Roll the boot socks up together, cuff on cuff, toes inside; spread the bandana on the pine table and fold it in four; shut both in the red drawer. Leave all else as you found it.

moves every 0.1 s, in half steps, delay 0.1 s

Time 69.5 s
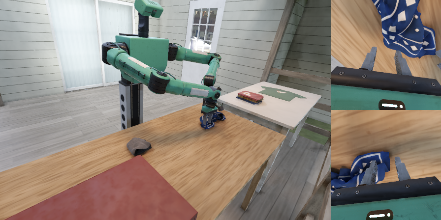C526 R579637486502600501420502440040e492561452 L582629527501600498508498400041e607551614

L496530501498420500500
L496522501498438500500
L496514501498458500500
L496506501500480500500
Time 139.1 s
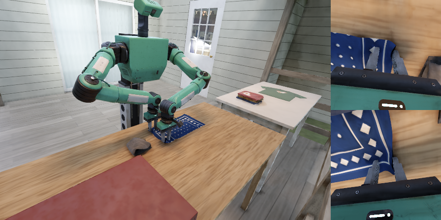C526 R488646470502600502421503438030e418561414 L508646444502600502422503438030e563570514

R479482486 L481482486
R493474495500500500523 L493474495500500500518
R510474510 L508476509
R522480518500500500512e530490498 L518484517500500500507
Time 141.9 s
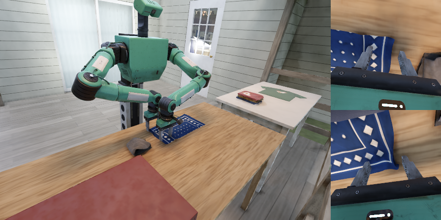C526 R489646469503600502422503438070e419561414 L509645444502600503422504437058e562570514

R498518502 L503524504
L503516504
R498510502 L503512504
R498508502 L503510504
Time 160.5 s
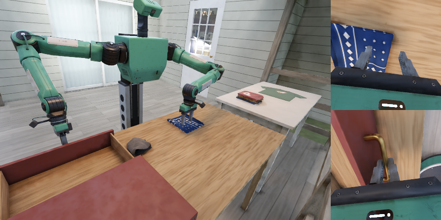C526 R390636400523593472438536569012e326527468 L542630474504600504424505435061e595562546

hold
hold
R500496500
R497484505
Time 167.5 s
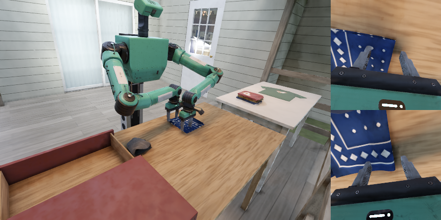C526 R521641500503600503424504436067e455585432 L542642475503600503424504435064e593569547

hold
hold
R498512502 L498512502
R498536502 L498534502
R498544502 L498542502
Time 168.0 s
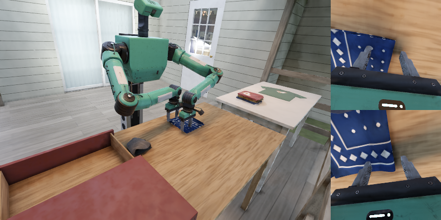C526 R521643501503600503424504436067e454586433 L542644475503600503424504435064e593570547

R500528500 L498528500
R500510500 L498516502
R500508500 L498512502
L498508502
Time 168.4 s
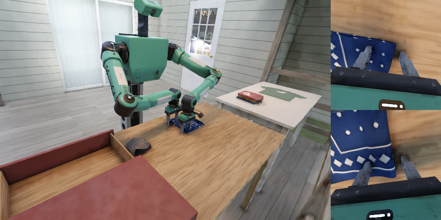C526 R521648501503600503424504436067e454587433 L542647475503600502424503435063e592571547

R498506500
R500506500502500500490 L498506502502500500492
R500504500 L500506502
R503504504500500500488 L501504504502500498483
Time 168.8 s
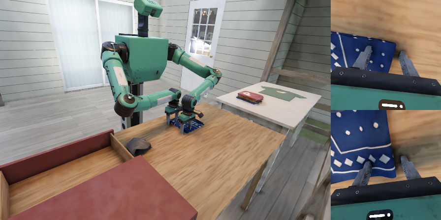C526 R521648501502600503424504436060e454588433 L542647475502600502424503435063e592571547

R505504505 L506504507
R508504509500500500490 L508504511502500500490
R508504509 L511504512
R506504509500500500490 L508504511500500500490
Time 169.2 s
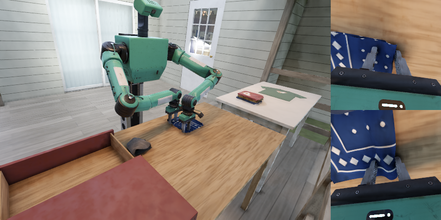C526 R522648501503600504424504436038e455588434 L543647475503600503424504435037e593571548

R506504509 L508504511
R506504509498500500490 L508506511500500500490
R508504509 L510506510500500500490
R508504509498500500490 L508506509500500500491
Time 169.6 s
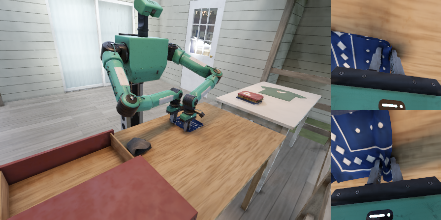C526 R524648503503600504424505436020e457588435 L545647477503600503424505435019e594571550

R508504509500500500491 L510504510500500500491
R508504511500500500494 L513504512500500500493
R513504514500500500494 L517506515500500500494
R513504516 L515506515500500500495
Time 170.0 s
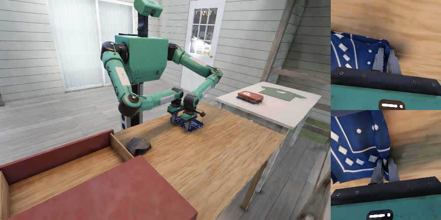C526 R526647505503600503424505436004e460588437 L547647479503600503424504435011e595570552

L510506510502500500495
L505506505502500500495
hold
hold
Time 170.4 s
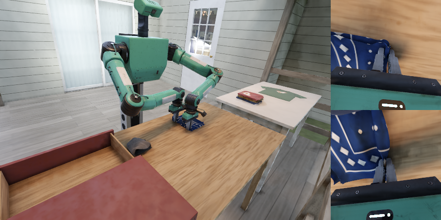C526 R527647506503600503424504436004e461588438 L548647480503600503424504435011e596570553

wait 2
R499496504 L503496504
R501484506 L505484505
R506462509 L507464507
R508444509 L508446509
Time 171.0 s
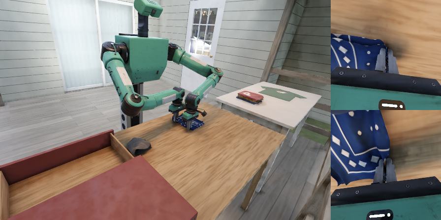C526 R528647506503600503424504436004e462588438 L549646480503600503424505435003e596570554

R508436511 L508436511
R508442509 L508440509
R507452507 L506452507
R503470505 L503468504
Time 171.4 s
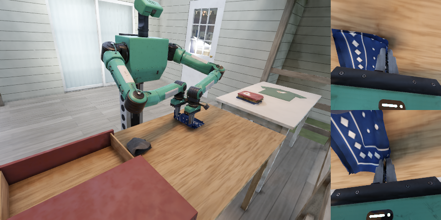C526 R530634508503600503424504436004e467582437 L551633482503600503424504435003e600563557

R500484502 L500484502
R498494500
hold
hold
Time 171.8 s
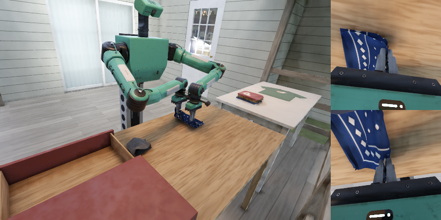C526 R530631509503600503424504436004e467581437 L552631483503600503424505435003e600562557

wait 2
R501484504 L501484504
R503464505 L503464505
R508436511e521476502 L508434509
R513414512e529468504 L511414512
R515400505 L513400505500498500500
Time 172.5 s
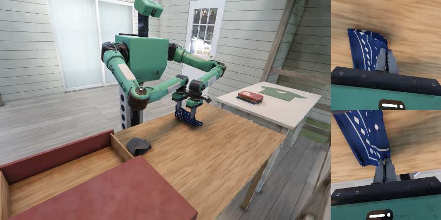C526 R531624509503600503424504436004e470578437 L553624484503600503424504435003e602558559

R513396493500500502500e528426488 L511396494e508444500
R505398474498498502500e516410478 L507398476498500502500
R502398459e502394469 L502400461
R497400447498500502500e487394464 L500402449498500502500
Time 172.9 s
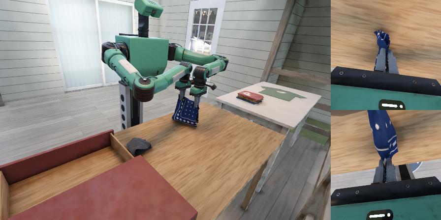C526 R534603508502600503424503435004e475564436 L555603483503600502424503435003e604547559

R499402445498500502500e479390466 L499404445
R497408447498500502500e479402476 L500408449498498502500
R498412451496500503500 L501412453
R497434464e483452489 L499436465498500500500
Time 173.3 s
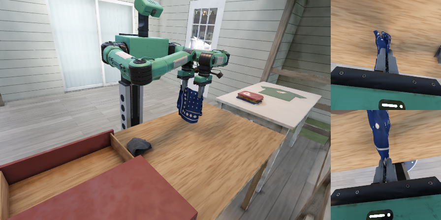C526 R534583497501600501424502435004e472542429 L556583472501600501424501434003e601537551

R499456476e486456493 L500456478498500500500
R498478488e491472496 L500478490
Re498490500
hold
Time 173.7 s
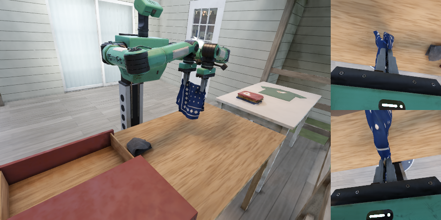C526 R534573491500600500424500435004e469532427 L556573466500600500425500434003e599533547

hold
R498498502500498500500
B500497500
B500490500
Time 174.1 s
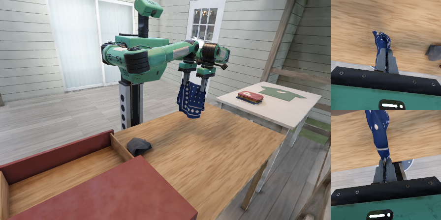C526 R534573491500600500424500434004e469532427 L556573466500600500425500434003e599533547

B500483500
B500476500
B500469500
B500461501
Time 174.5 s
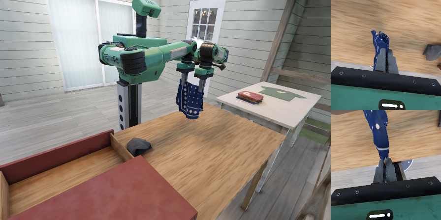C526 R528573486499600500425500434004e461532421 L550573461500600500425500434003e591533541

B500456501
B500450500
B500444500
B500439501
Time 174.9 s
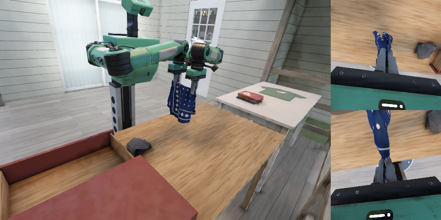C526 R514573474499600500425500434004e446532407 L536573449500600500425500434003e576533528

L493498497 B500436501
B500432500
B500429500
B500426500
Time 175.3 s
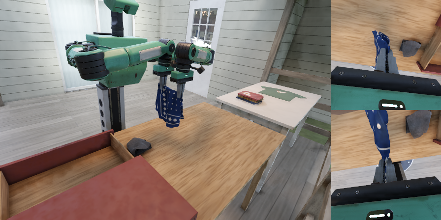C526 R494573456499600500425500434004e425532389 L515573431500600500425500434003e555533510

R496498499 B500425500
B500425500
B500424501
B500425501
